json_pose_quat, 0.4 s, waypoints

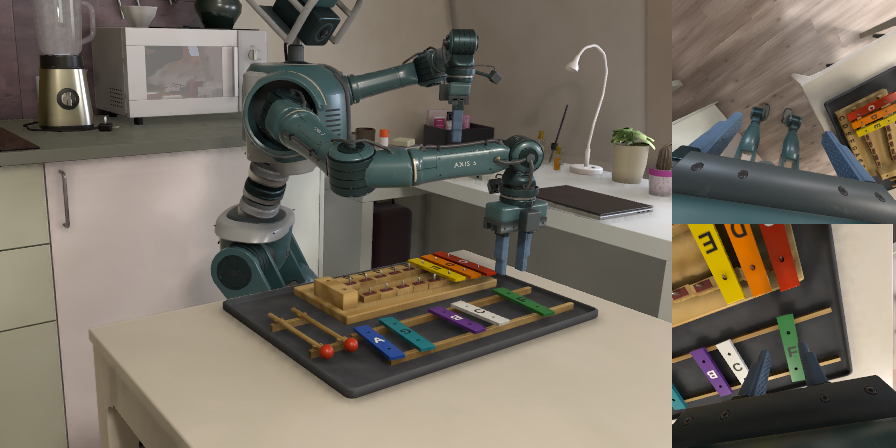R 520 -420 929, -1 1 -100, 79 61 0, 39. L 417 2 1113, 0 0 -100, 0 -100 0, 110. Base. Camera 369 -1697 1334, -13 96 -26, 99 14 2
{"right": {"position": [0.520, -0.420, 0.929], "rotation": [0.005, -0.441, -0.898, -0.002], "gripper": 0.039}, "left": {"position": [0.417, 0.002, 1.113], "rotation": [0.000, -1.000, 0.000, -0.001], "gripper": 0.110}, "base": [0.000, 0.000, 0.000]}

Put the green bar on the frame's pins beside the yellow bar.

{"right": {"position": [0.545, -0.435, 0.901], "rotation": [0.000, -0.448, -0.894, -0.002]}, "left": {"rotation": [0.000, -1.000, 0.000, 0.000]}}
